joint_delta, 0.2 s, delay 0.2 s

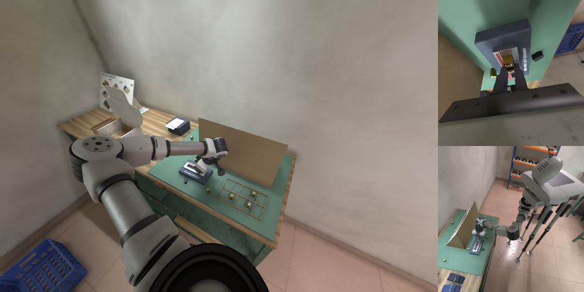R joints -44 103 111 117 114 84 51, 732 18 891, 31 41 -86, -80 60 0, 15. Torso joints 683. Base. Head -9 43. Camera 252 -12 1480, 72 -11 -68, -15 -99 0

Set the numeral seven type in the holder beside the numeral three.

R500500501500501500499517 B500500500
